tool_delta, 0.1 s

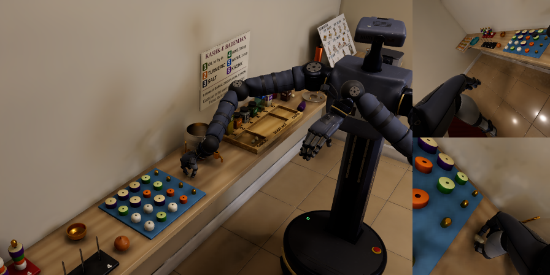R -58 1177 1566, 5 100 8, -84 0 55, 6, tips 15 32 124, 15 63 125, 7 44 74, -10 40 66, -22 39 60. L 380 825 1245, 0 100 0, 86 0 52, 96, tips 15 12 123, 21 -106 124, 4 -106 125, -13 -107 122, -28 -104 102. Base. Camera 1192, 1 53 85, 100 -1 0

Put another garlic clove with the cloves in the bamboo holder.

R500500500500500500494t499503500i501495500m500500499r500500500l500500500 L500500500 B500500500
